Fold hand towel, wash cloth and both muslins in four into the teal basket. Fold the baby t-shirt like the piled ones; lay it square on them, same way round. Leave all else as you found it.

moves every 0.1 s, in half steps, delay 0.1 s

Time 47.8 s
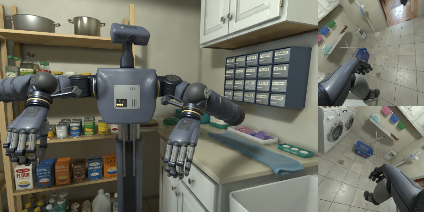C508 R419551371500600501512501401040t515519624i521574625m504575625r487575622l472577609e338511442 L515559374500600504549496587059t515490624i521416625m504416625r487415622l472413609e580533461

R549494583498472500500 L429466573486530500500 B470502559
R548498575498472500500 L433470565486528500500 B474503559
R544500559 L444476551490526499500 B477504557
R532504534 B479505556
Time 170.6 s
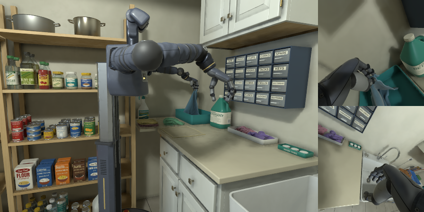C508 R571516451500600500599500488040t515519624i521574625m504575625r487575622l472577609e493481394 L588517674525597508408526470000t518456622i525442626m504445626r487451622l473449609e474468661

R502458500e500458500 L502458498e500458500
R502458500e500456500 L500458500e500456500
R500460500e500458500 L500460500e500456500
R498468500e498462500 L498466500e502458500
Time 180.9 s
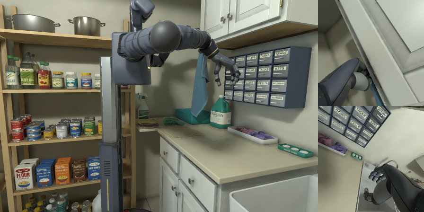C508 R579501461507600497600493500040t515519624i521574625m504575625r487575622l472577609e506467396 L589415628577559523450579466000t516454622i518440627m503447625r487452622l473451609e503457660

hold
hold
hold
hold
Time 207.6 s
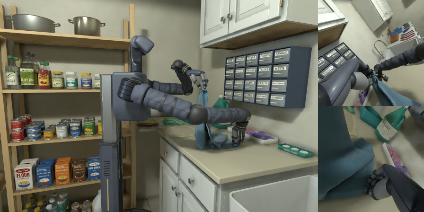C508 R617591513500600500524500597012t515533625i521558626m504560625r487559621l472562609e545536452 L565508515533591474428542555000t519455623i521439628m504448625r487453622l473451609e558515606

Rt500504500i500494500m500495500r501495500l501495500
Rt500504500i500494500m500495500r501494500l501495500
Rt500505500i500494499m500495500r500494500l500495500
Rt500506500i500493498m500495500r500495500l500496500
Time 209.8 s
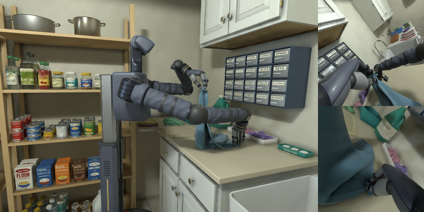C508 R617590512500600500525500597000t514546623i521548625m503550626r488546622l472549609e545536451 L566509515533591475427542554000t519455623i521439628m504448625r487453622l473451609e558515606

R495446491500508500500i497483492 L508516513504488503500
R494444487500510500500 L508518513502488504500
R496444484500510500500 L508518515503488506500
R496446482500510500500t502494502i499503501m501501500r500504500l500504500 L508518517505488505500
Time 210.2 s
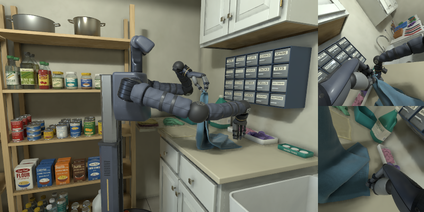C508 R616579510500600500532500595000t513549622i522547625m503549625r488546622l472549609e544532445 L568512518533592479422539549000t519455623i521439628m504448625r487453622l473451609e558516607

R496450480500512500500 L508516517505486505500
R495448474502518500500e491472461 L506516517503488506500e496488515
R494450468504522498500t503508497i499493497m501497498 L506516519503488506500e493478525
R493452459504524498500t503506498i500495498m500498499 L505516524503488506500e493488525
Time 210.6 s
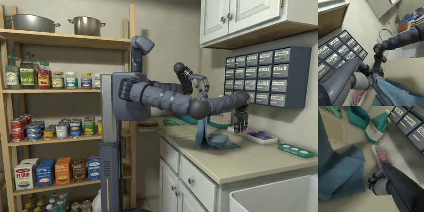C508 R615567506501600501541499591000t513546623i521551626m504551626r488550622l472553609e543527437 L569516522530594485416534542000t519456623i521439628m504448625r487453622l473451609e557515608

R494452452504526498500t502501499i500498499m499499499 L505516526503488506500e493494523
R495452444504526498500t501497500i500499500m499500500 L505516528503488506500e491490525
R495456440504526498500i500499500 L503514528503490506500e490480530
R494458434502526498500t501499500 L502514530503490506500e487486528
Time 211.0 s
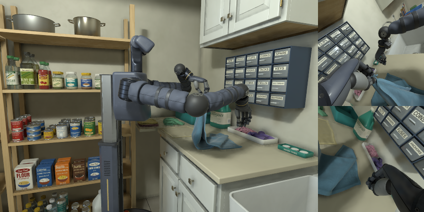C508 R614557496503600503558496581000t513547622i522551626m503551626r488550622l472553609e538522426 L571520527527596489411529535000t519456623i521440628m504448625r487453622l473451609e555513613

R494456432504526498500 L502514530503488506500e491496521
R494460432504528498500t501499500 L502514530503488506500e487490524
R494464432504528498500i501500500 L502514530503488506500e485480528
R492466435504526498500i501500500 L502512530503488506500e487486526
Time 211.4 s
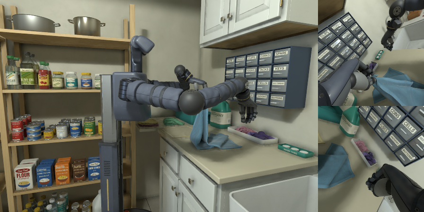C508 R613548481506600505573492568000t513546622i522551626m503551626r488550622l472553609e531518416 L571523534524597493407525528000t518456623i521440627m504448625r487453622l473451609e553510619

R490470439504526498500 L500512530503488506500e490498517
R491472443502528498500t500499500 L499510528500488504500e487488522
R489476447500530498500 L497510527500490504500e485482522
R488476449500530498500 L497510527500490504500e486490520
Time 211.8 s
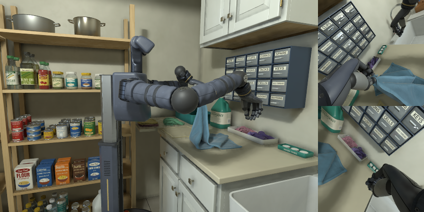C508 R612541467509599506585489551000t513546622i523550626m503551626r488550622l472553609e523516408 L571526540521598496404521520000t518456623i521440627m504448625r487453622l473451609e550508624

R486478451500528498500 L497510527500488504500e488494520
R488480453500528500500 L497508527500488504500e488494518
R488482455500528500500 L497508525502490504500e488490518
R489484457500526498500t500499500 L497508525502490504500e488488516
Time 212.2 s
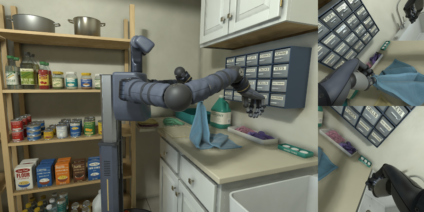C508 R609536457512599504594488531000t513546622i523550626m503551626r488550622l472553609e517513402 L570528546518598497402518512000t518456623i521440627m504448625r487453622l473451609e547506628

R487486459500526498500 L497506525500490504500e486488518
R487488461500524500500 L495506523500492502500
R487488463500522500500i500502501 L497506521500492502500
R488490467500522498500 L496506519500492504500
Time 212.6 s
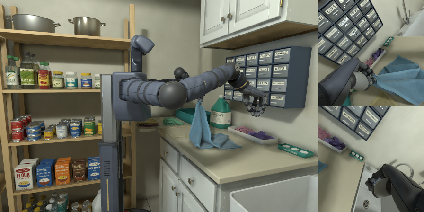C508 R606533448513599502598487513000t513545622i523550625m503551626r488550622l472553609e513511399 L569530552516599499401516505000t518456623i521440627m504448625r487453622l473451609e544504632

R490494471500520498500 L498504516500492502500
R494496483500512500500 L497502510
hold
Ri500499500
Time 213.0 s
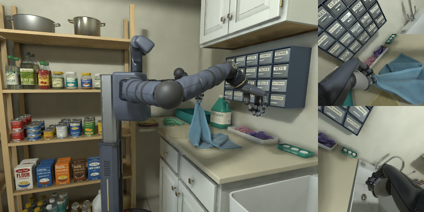C508 R604532441514599500599486499000t513545621i523552626m503551626r488550622l472553609e510511397 L569531555515599500401515500000t518456623i521440627m504448625r487453622l473451609e543505634

hold
L500498500
R500494500t499499500 L500492500
R500480500e500482500 L500480500e500478500
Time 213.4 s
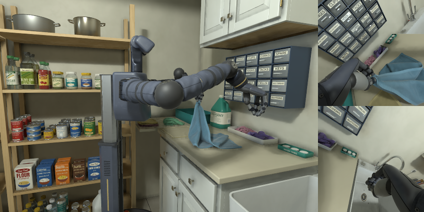C508 R604532442514599500599486499000t513545622i524551626m503551626r488550622l472553609e510511397 L569531555515599500401515500000t518456623i521440627m504448625r487453622l473451609e542504634

R500466500e498464498 L500466500e500462500
R498456500e498452498 L498456500e500452500
R498448500t499500500e498452500 L498448500e500450500
R500442500i499499500e502452502 L500442500e500448500
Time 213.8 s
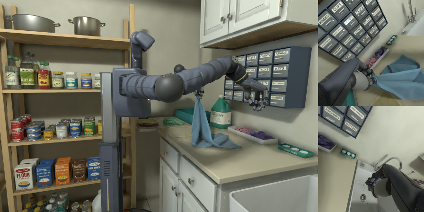C508 R604525442514599500599486499000t513545621i523551626m503551626r488550622l472553609e510504397 L569524555515599500401515500000t518456623i521440627m504448625r487453622l473451609e542498634

R500450500e500454500 L500448500e500452500
R500458500e498458500 L500458500e502458498
R500456500e500458500 L500458500m500504498e500458500
R500462500e500462500 L500462500e500464500
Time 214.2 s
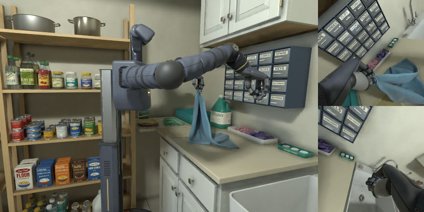C508 R604514441514599500599486499000t513545621i523551626m503551626r488550622l472553609e510494398 L569513555515599500401515500000t518456623i521440627m504448625r487453622l473451609e542487634

R498468500e498468500 L500468500e500468500
R500470500e498470500 L500470500e502472498
R500466500e500468500 L500466500e500466502
R500462500e500462500 L498462500e500462500
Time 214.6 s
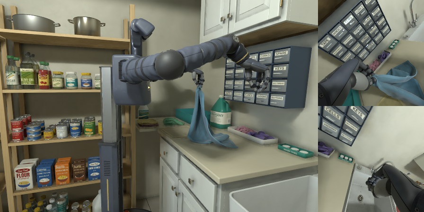C508 R604506441514599500599486499000t513545621i523551626m503551626r488550622l472553609e510486398 L569505555515599500401515500000t518456623i521440627m504448625r487453622l473451609e543480634

R498462500e498460500 L498460500e500460500
R498464500e498464500 L498464500e500464500
R500474500e498470498 L500474500e500470502
R500486500e498478498 L500488500t499484494i499518494m501505498e499478504
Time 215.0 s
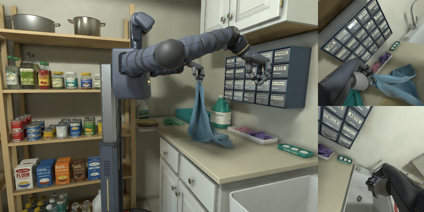C508 R604498441514599500599486499000t513545621i523551626m503551626r488550622l472553609e510478398 L569497555515599500401515500000t518456623i521440627m504448625r487453622l473451609e542472634

Rm500499499 Lt500481491i498520492m501506497e499490504
R500502500 Lt500478489i498522491m501507496
Lt501475487i498524491m501508496
L500496500t502472485i498525489m501509495
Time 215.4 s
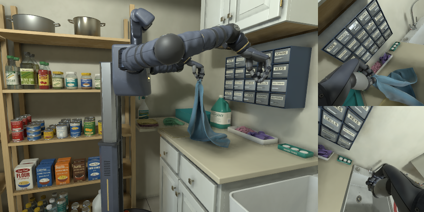C508 R604497441514599500599486499000t513545621i523551626m503551625r488550622l472553609e510475397 L569496555515599500401515501000t518456623i521440627m504448625r487453622l473451609e542469634

Li496525490
Li494524490m500509495
hold
Ri499498499
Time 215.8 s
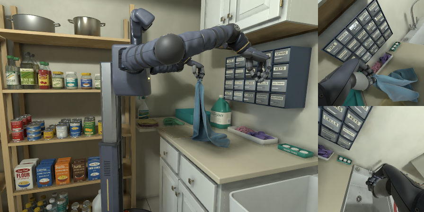C508 R604497441514599500599486499000t513545621i523551626m503551625r488550622l472553609e510475397 L569496555515599500401515500000t518456623i521440627m505448625r487453622l473451609e542469634

hold
Rt499501501
hold
hold
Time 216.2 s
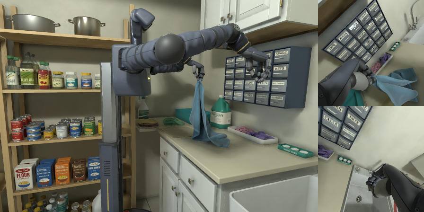C508 R604497441514599500599486499000t513545622i522551626m503551625r488550622l472553609e510475397 L569496555515599500401515501000t517456623i518440627m504449625r487453622l473451609e542469634

hold
hold
Rt500499500
Rm500499500
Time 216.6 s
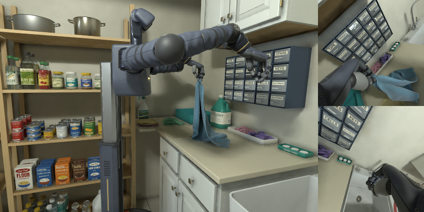C508 R604497441514599500599486499000t512546622i522551626m503551626r488550622l472553609e510475397 L569496555515599500401515501000t517456623i518440627m504449625r487453622l473451609e542469634

hold
hold
hold
hold
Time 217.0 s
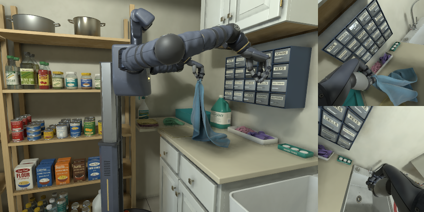C508 R604497441514599500599486499000t513545622i522551626m502551626r488550622l472553609e510475397 L569496555515599500401515501000t517456623i518440627m504449625r487453622l473451609e542469634

hold
Ri500498500
hold
Rm501499499
hold
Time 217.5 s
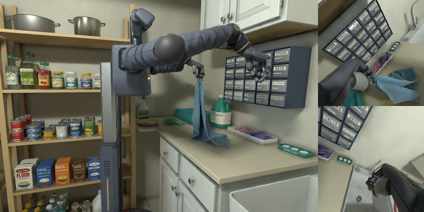C508 R604497441514599500599486499000t513545622i523551626m503551626r488550622l472553609e510475397 L569496555515599500401515501000t517456623i518440627m504449625r487453622l473451609e542469634

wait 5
R498518514500494500500t499498500i500499500m500501500r500502500l500501500 L500502500
R497536527500486502500t499488501i500508501m499509501r500508500l498509501 L500504500
R498546534499482504500t499475502i500521501m498523503r499519501l498519501 L500506500
R498548536499482504500t500472501i501523501m500521500r500522501l500520501 L500508500
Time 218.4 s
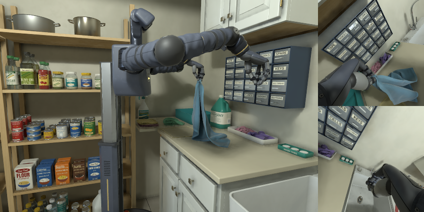C508 R604500444513599500599487504000t512542622i523552626m503554626r488553622l472555609e510477398 L569496555515599500401515501000t517456623i518440627m504449625r487453622l473451609e542469634

R497552539499480504500t501481500i499519498r500515499l501514500 L500508500
R497554541499480504500i499510498m502508498r501509499l501510499 L498508502
R497556543499480504500t501498500m501504499r500505499l501506499 L498508500
R496558547499478506500 L498510500
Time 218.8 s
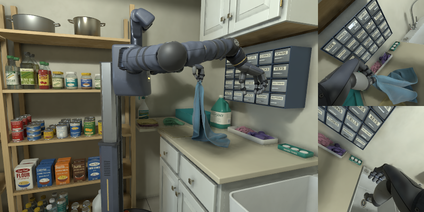C508 R604512453510600501598490518045t513516624i522576626m503575626r488574622l472576610e512481399 L569498555515599500401515501000t517456623i518440627m504449625r487453622l473451609e542470634

R496560549499476506500t501500501 L500510500
R498560551499476506500i499500500 L500510500
R498562551499476506500 L500510500
R496562551499476504500t501501500e523522521 L500510500
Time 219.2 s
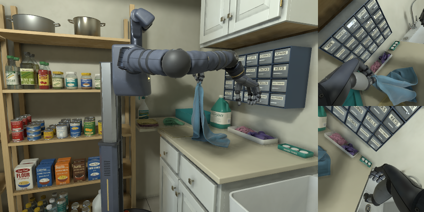C508 R603525463505600501593495535047t514515624i522577626m504577626r487577622l472580609e516486402 L569500555515599500401515501000t517456623i518440627m504449625r487453622l473451609e542471634

R497562555499476504500e523518521 L498510500
R497564555499476506500t501501500 L498510500
R497564557500474504500 L500512500t501475487i502524490m500508496
R495562559500474502500 L500512500t500483492i502519493m500505497
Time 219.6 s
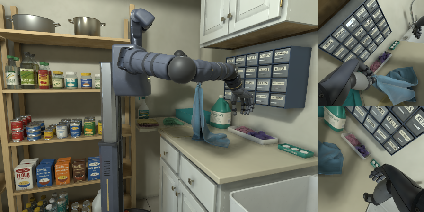C508 R602538475501600500586499552046t514516624i521577626m504577626r487577622l472580609e522491408 L569502555515599500401515500000t517456623i518440627m504449625r487453622l473451609e542473635

R494560561500474500500 L500512500t500489496i504516495m501503499
R496558563500474498500 L500512500
R496558563500476498500 L498512500
R496556563502476500500 L498512500
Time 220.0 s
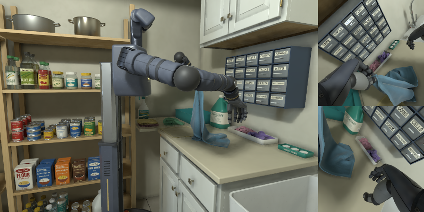C508 R601552488500600500574500568046t515517624i521577626m504577626r487577622l472580609e527498415 L569505555515599500401515500000t520456624i521440628m504449625r487453622l473451609e542474635

R496556561502476500500 L500512500
R497556559500476500500 L500512500m500504498
R498556553500476500500e522522546 L500512500
R498554547500478500500 L500512500
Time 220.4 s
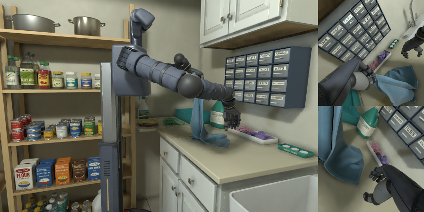C508 R600564501500600500560500580046t515517624i521577626m504577626r487577622l472580609e532505425 L569508555515599500401515500000t521456624i522440628m504449625r487453622l473451609e542476635

R499554540500480498500 L498510500
R500554536500482498500 L498510500
R502556530500486500500 L500510500
R503554528500490500500 L500510500
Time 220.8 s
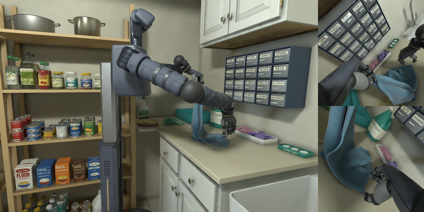C508 R600576510500600500547500588046t515517624i521577626m504577626r487577622l472580609e535511435 L569510555515599500401515500000t520456624i522440628m504449625r487453622l473451609e542477635

R503552524500494500500 L500510500
R502546518500494500500 L498508498
R501528510 L498504498
R500510502
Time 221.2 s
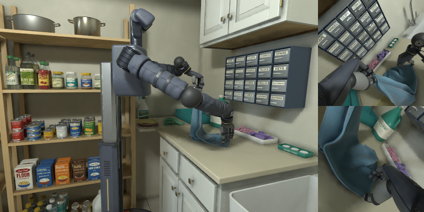C508 R601588515500600500541500591046t515517624i521577626m504577626r487577622l472580609e536517444 L569513555515599500401515500000t520456624i522440628m504449625r487453622l473451609e542479635

hold
hold
hold
hold
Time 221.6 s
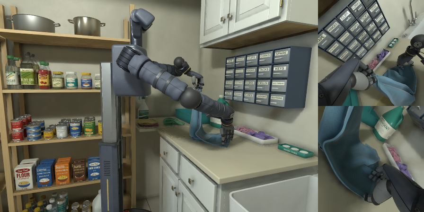C508 R601589516500600500541500591046t515517624i521577626m504577626r487577622l472580609e535517445 L569513555515599500401515500000t520456624i522440628m504449625r487453622l473451609e542479635

hold
R500500500 L500500500
R500502500
R498504500
R498504500
R500504500
R500504500
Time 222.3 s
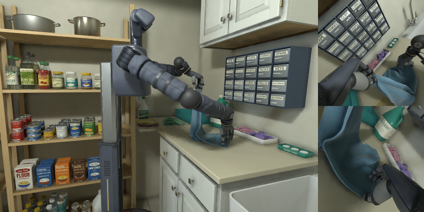C508 R601590516500600500541500591046t515517624i521577626m504577626r487577622l472580609e535518445 L569513555515599500401515500000t520456624i522440628m504449625r487453622l473451609e542479635

hold
R500502500
R500504500
R500504500
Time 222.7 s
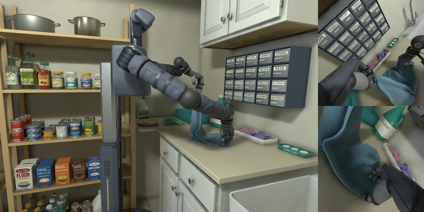C508 R601590516500600500541500591046t515517624i521577626m504577626r487577622l472580609e535518445 L569513555515599500401515500000t520456624i522440628m504449625r487453622l473451609e542479635

hold
R500504498
hold
R500504500
Ri500500499m501500500
R500504498500500500500
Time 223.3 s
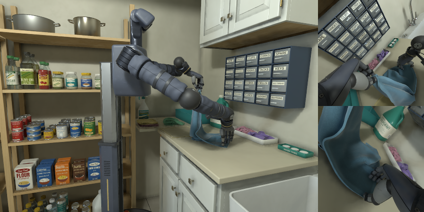C508 R601591516500600500541500591046t515517624i521577626m504577625r487577622l472580609e535518445 L568513555515599500401515500000t520456624i522440628m504449625r487453622l473451609e542479635

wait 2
Rt500501500r500499500
R498504500t500505500i500496501m500495500r500495500l500496500
hold
Rt500505500i500496500r500495500l500496500
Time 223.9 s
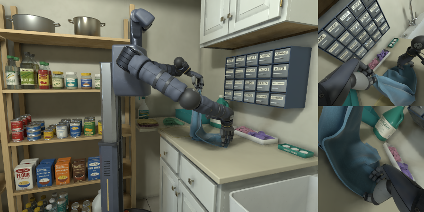C508 R601591516500600500541500591044t515517624i521577625m505576625r487576622l472579609e535518445 L569513555515599500401515500000t520456624i522440628m504449625r487453622l473451609e542479635

R500506498t500504500i500494500m499495500r500495500l500496500
Rt500504500r500495500l500495500
Rt500504500i500495500m500496500r500495500l500495500
Rt500505500i500494500m500496500r500495500l500495500
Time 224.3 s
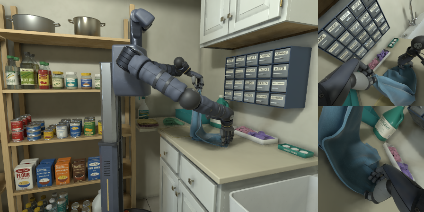C508 R601591516500600500541500591033t515522625i521571626m504570625r487569622l472573609e535519446 L568513555515599500401515500000t520456624i522440628m504449625r487453622l473451609e542479635

Rt500505500m500496500r500495500l500495500
Rt500505500i500495500m500496500r500495500l500495500
Rt500505500i500494500m500496501r500495500l500495500
Rt500505500i500494500m500496501r500495500l500494500
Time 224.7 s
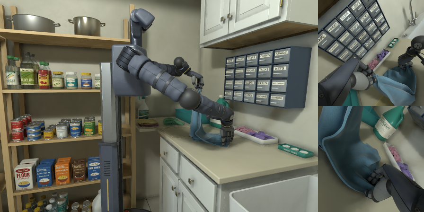C508 R601591516500600500541500591023t515527625i521565626m504565625r487563622l472567609e535518446 L568513555515599500401515500000t520456624i522440628m504449625r487453622l473451609e542479635

Rt500505500i500494500m500495500r500495500l500494500
Rt500506500i500494500m500494500r500495500l500494500
R498506498t500506500i500494500m500495500r500495500l500494500
Rt500506500i500493500m500495500r500495500l500494500
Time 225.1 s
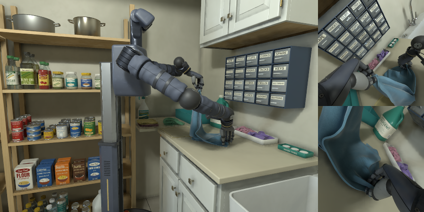C508 R601591516500600500541500591011t515532625i521558626m504559625r487557622l472560609e535518446 L568513555515599500401515500000t520456624i522440628m504449625r487453622l473451609e542479635

Rt500506500i500493500m500495500r500495500l500494500
Rt500507499i500492498m500495500r500495500l500494500
Rt500509499m500494500r500495500l501495500
R498506498t500505499i500496499m500494500
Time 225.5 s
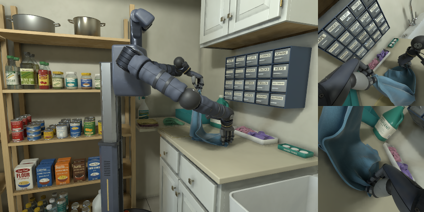C508 R601591516500600500541499591003t515535626i521553626m504554626r487551622l472552610e535518445 L568513555515599500401515500000t520456624i522440628m504449625r487453622l473451609e542479635

Rt500507498i499496499m500495499
R500506496t502520493i498489496m501495497
Rt503532487i498483493m501492495
Rt505540481i498478490m501490494
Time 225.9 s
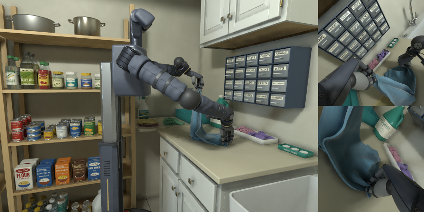C508 R601590516500600500541500591002t514535626i521552626m504551626r487547622l473549610e535518445 L568513555515599500401515500000t520456624i522440628m504449625r487453622l473451609e542479635

R500506498
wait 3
R498508500
hold
R498506498
hold
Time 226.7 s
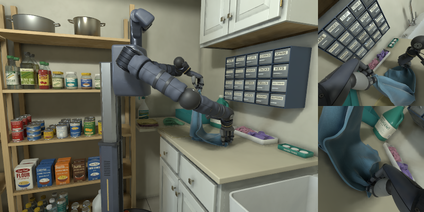C508 R601591516500600500541500591000t514537626i521552626m503551626r487547622l473549610e535518446 L568513555515599500401515500000t520456624i522440628m504449625r487453622l473451609e542479635

hold
hold
R498498498
R500488496
R501478496
